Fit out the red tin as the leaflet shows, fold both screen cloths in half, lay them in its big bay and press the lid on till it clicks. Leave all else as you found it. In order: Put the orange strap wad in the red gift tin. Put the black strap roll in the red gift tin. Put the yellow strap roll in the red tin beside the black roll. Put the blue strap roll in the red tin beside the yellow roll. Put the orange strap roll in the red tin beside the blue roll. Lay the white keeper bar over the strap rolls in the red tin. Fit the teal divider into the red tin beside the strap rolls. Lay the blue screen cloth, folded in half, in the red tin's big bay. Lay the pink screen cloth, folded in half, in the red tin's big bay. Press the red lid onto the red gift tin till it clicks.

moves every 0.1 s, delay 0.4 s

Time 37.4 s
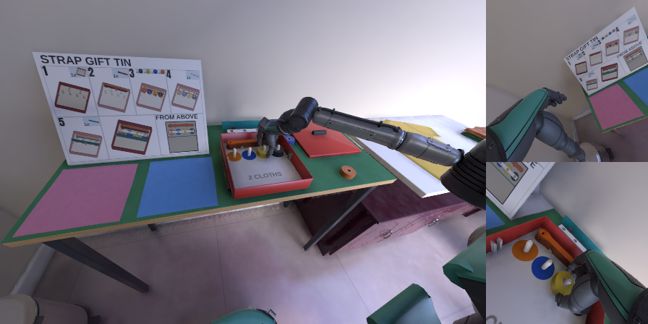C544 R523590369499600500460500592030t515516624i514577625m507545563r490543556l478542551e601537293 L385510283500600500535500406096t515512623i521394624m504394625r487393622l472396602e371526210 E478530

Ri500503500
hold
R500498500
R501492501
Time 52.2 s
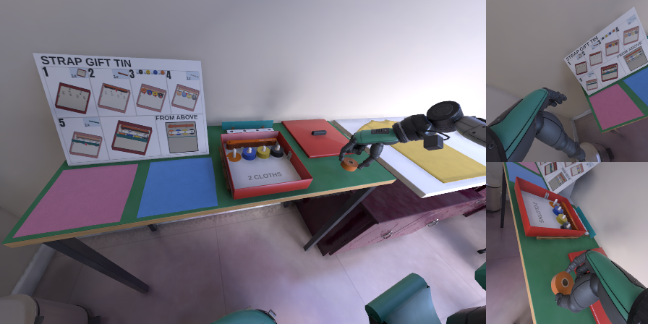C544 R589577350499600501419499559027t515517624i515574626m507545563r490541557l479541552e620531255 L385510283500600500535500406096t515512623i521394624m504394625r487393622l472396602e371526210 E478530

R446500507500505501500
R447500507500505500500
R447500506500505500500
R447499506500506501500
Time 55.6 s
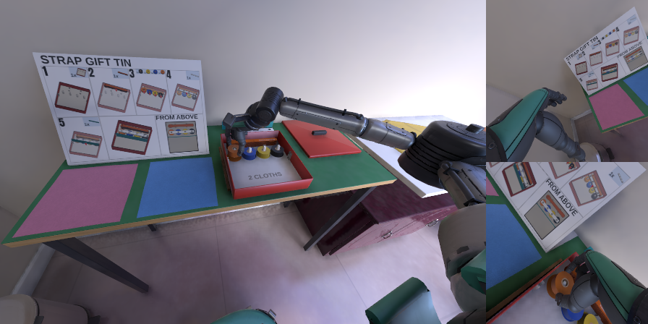C544 R496587363499600499442500582027t515517624i515574626m507545563r490542556l478542551e587537304 L385510283500600500535500406096t515512623i521394624m504394625r487393622l472396602e372526210 E478530

hold
Rt500506499i501493499
Rt501500500i500500501
Rt500499500i500501500
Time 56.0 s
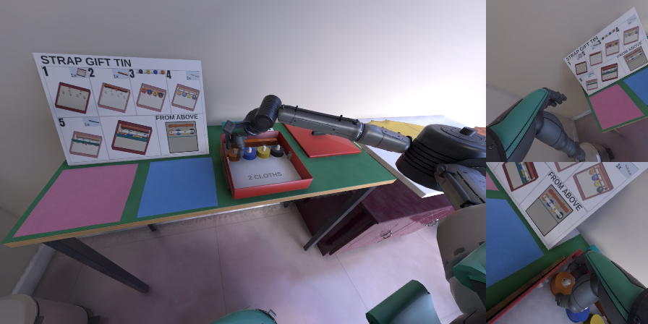C544 R496590363499600499442500582028t515517624i515574626m507545563r490542556l478542551e587538304 L385510283500600500535500406096t515512623i521394624m504394625r487393622l472396602e371526210 E478530

Rt500499500i500502500
Rt500498500i500502499
Rt500497500i500503500
Rt500496500i500504500m500500501
Rt500499500m500499505r500499502l500499501
Rm500498507r500499506l501498505
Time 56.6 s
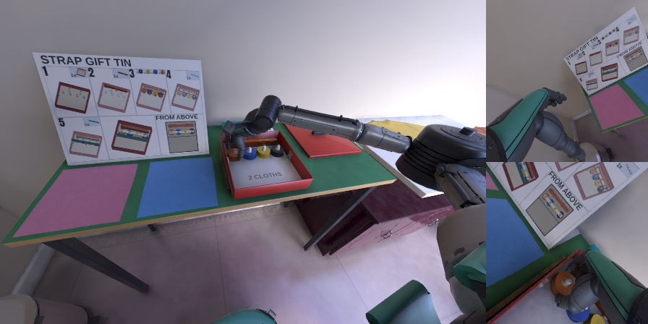C544 R496590363499600499442500582030t515515624i515577626m507545563r490542556l478542551e587538304 L385510283500600500535500406096t515512623i521394624m504394625r487393622l472396602e371526210 E478530

Rm500499507r500499505l500498504
R500495500m500500506l501499506
R500486500r500500502
R503477505501502500500t500506500i500495499m499500503r500500505l501499504
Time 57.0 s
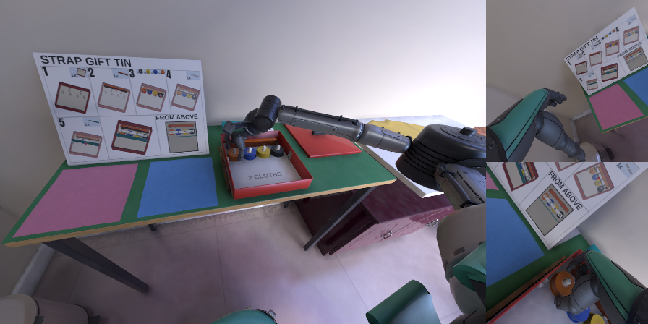C544 R496590363499600499442500582034t515513624i515581626m507544567r490541558l478541552e587538304 L385510283500600500535500406096t515512623i521394624m504394625r487393622l472396602e371526210 E478530

R507471516501505501500t500511500i500489499
R513476528501509501500t500504500i500496500r500500502l500500501
R517488538501512501500r500500501e494494504
R520497544502514501500t500503500i500496500
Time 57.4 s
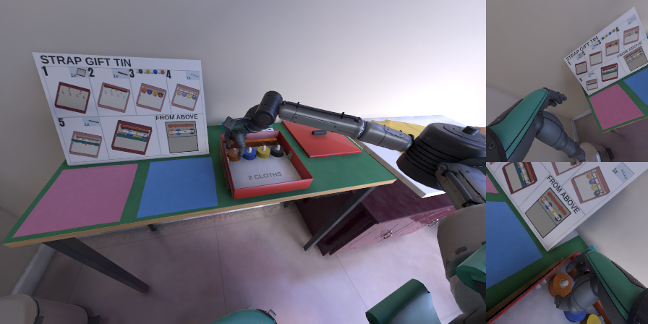C544 R496585363499600500443499582032t515514624i515579626m506543573r490541563l479539558e587536304 L385510283500600500535500406096t515512623i521394624m504394625r487393622l472396602e371526210 E478530

R520500546503514501500t500503499i500495499
R520501544503514500500t500501500i500498500
R519500542503513500500t499500500i500499500
R516499535502511500500t500504500i500496500m500500499r500500499l500500499
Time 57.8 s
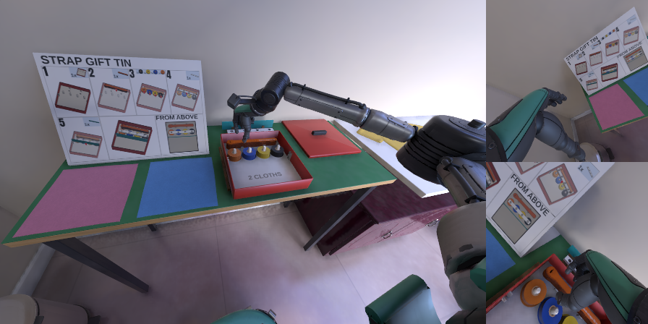C544 R502578376497600501455498589025t515519624i515575626m506543574r490540566l479539559e586534305 L385510283500600500535500406096t515512623i521394624m504394625r487393622l472396602e371526210 E478530

R512499526502508500500t500501500i500498500m500501500r499500500l500500501
R507500515502505500500t500502500i500498500l501500500
R503500506i500501500m500500501l500500501
R501500501501501500500
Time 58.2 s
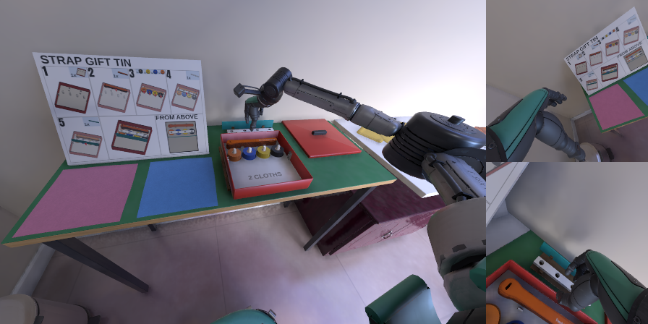C544 R511578396497600505475495597019t515522624i515571625m506543574r490540566l479539559e579535309 L385510283500600500535500406096t515512623i521394624m504394625r487393622l472396602e371526210 E478530

hold
Rr501500500
R499503500
R499510499
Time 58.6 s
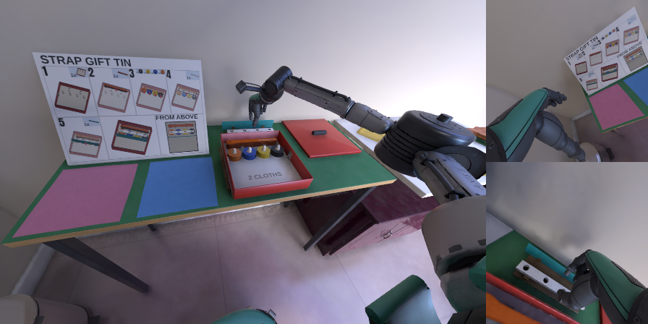C544 R513578400497600506479493598018t515524624i516570625m506543574r489540566l478539560e577535310 L385510283500600500535500406096t515512623i521394624m504394625r487393622l472396602e371526210 E478530

R499517499e500502500
R500520500
R500519500
R500517499
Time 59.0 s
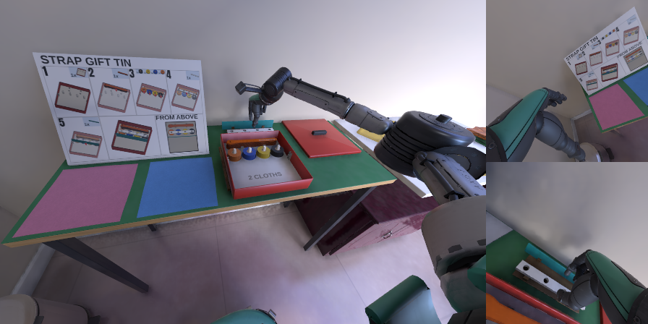C544 R513580400497600507480493598018t515524624i516570625m506543574r490540566l478539560e577535310 L385510283500600500535500406096t515512623i521394624m504394625r487393622l472396602e371526210 E478530

R500510499
R500504500
hold
Rt500499500
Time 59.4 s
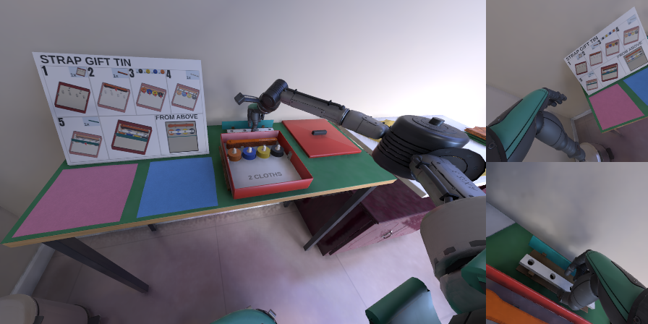C544 R513588400497600506480493598018t515524624i516570625m506543574r490540566l478539560e577537310 L385510283500600500535500406096t515512623i521394624m504394625r487393622l472396602e371526210 E478530

Rt500504500i500496500
hold
Rt500504500i500496500
Rt500504500i500496500
Rt500504500i500496500
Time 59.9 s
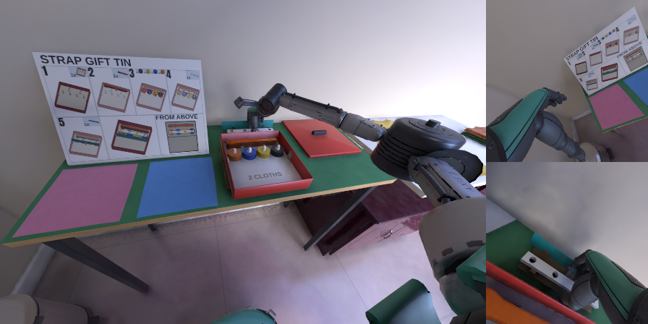C544 R513590400497600507480493598018t515524624i516570625m506543574r490540566l478539560e577538310 L385510283500600500535500406096t515512623i521394624m504394625r487393622l472396602e371526210 E478530

Ri500495500
Rt500501499i500498499
Rt501508498i501492498m500500498r500500498l501500498
Rt501514495i502486495m500500497r500500497l501500497
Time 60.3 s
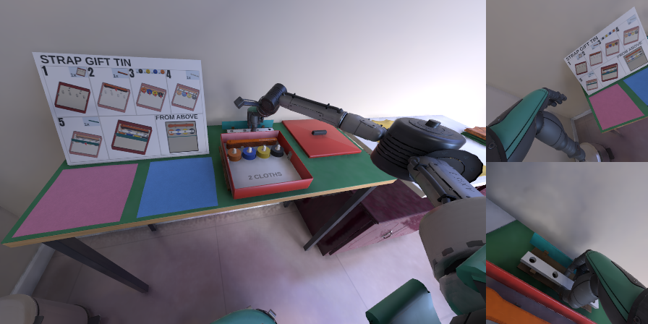C544 R513590400497600507480493598011t515529624i516566625m506543574r490540566l478539560e577538310 L385510283500600500535500406096t515512623i521394624m504394625r487393622l472396602e371526210 E478530

Rt501517495i502485495m500500497
Ri502484495m500500497r500500497l501500497
Rm500500497r499500497
Rt502516495m500500497l500500498
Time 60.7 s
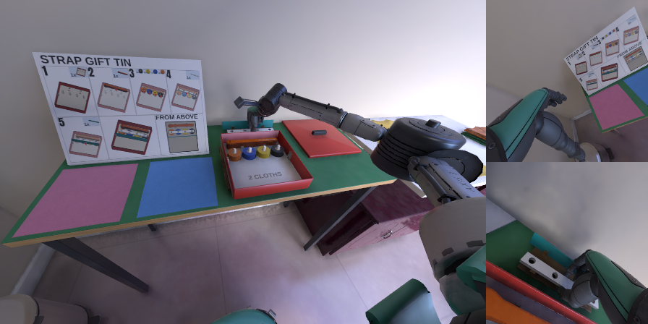C544 R513590400497600507480493598008t515530624i516563625m506543573r490540565l479539559e577538310 L385510283500600500535500406096t515512623i521394624m504394625r487393622l472396602e371526210 E478530

Rm500500497r500500497l500500498
hold
Rm500500497r500501497l500501498
hold
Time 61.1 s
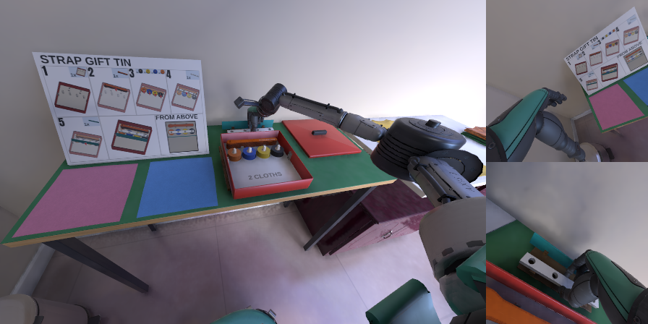C544 R513590400497600507480493598007t515531624i516563625m506543569r490540561l479539556e577538310 L385510283500600500535500406096t515512623i521394624m504394625r487393622l472396602e371526210 E478530

R500499499m500500497r500501498l500501498
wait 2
Rm500501499r499501499l500501499
hold
R500498500
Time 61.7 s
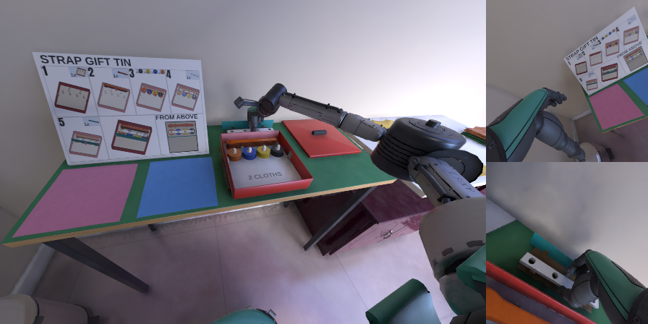C544 R513590400497600507480493598007t515531624i516563625m506544565r490541558l479540553e577538310 L385510283500600500535500406096t515512623i521394624m504394625r487393622l472396602e371526210 E478530

R500489499
R500480496
R502474484
R504473470
R505481458
R506493451499499500500e531494481
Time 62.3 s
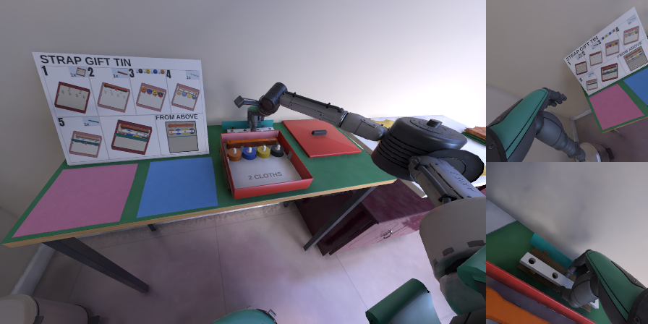C544 R513587400497600507480493598008t515531624i516563625m506544563r490542556l478542551e578537309 L385510283500600500535500406096t515512623i521394624m504394625r487393622l472396602e371526209 E478530

R507501450
R506504453
R504506463
R503504475
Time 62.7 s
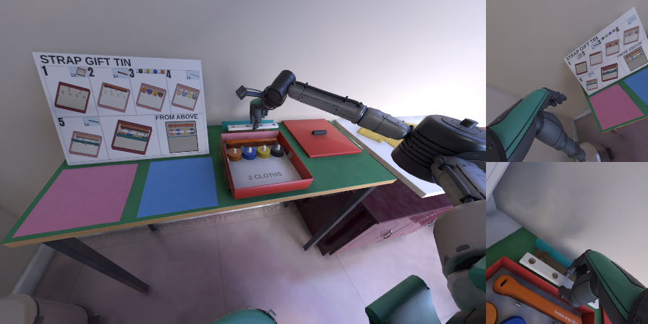C544 R514578386497600507479492598008t515531624i516563625m506545563r490542556l478542551e589534303 L385510283500600500535500406096t515512623i521394624m504394625r487393622l472396602e371526210 E478530

R502503487
hold
hold
hold
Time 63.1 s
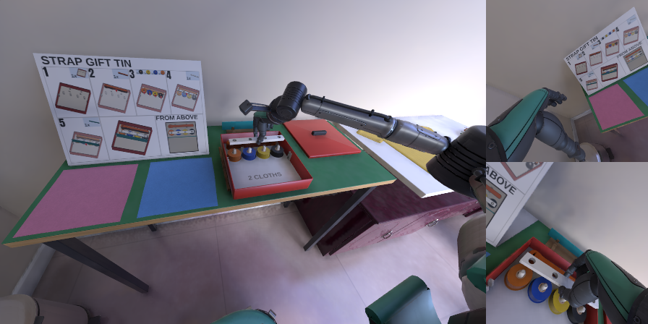C544 R516580369497600507479492597008t515531624i516563625m506545563r490542556l478542551e597534297 L385511283500600500535500406096t515512623i521394624m504394625r487393622l472396602e371526210 E478530

R499504500500501500500
R498508501500502499500
R499510501
R500509501
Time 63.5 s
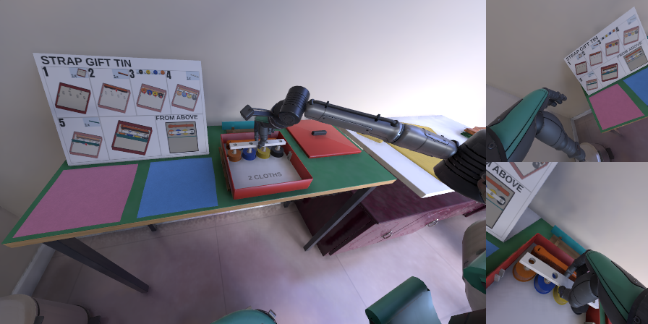C544 R516580366497600506479493598008t515531624i516563625m506545563r490542556l478542551e598534296 L385511283500600500535500406096t515512623i521394624m504394625r487393622l472396602e371526209 E478530

R500508500
R500507499
R500508499
R499508499
